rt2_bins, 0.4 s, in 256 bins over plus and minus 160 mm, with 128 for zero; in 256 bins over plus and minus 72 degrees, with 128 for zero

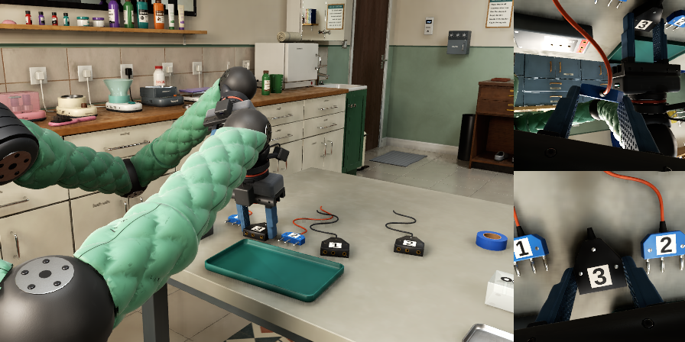R 518 500 17, 1 22 -98, 100 -5 0, 52. L 411 540 156, 27 -75 -60, 95 12 28, 44. Camera 942 -304 378, -45 85 -26, 88 47 1

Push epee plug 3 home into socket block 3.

0 132 123 166 132 129 110 158 128 128 128 128 128 128 175
